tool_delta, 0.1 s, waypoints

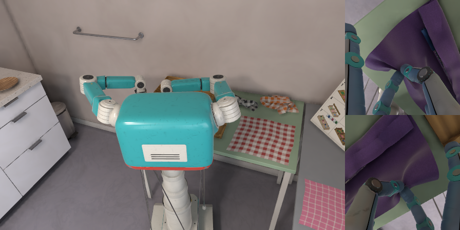R -102 1019 1262, 1 100 0, -32 0 -95, 0, tips 0 -7 120, 75 0 122, 0 4 118, -76 0 122. L -262 1016 1330, 1 100 -1, 21 1 98, 0, tips 0 6 124, 81 0 120, 0 -6 123, -75 0 122. Base. Camera 1095, -6 62 78, 100 9 0

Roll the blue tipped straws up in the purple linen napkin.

R502470485500500500500t500523480i500500500m500471471r500500500 L493529485500501501500t500466469i504500497m500541454r500500500 B500500500
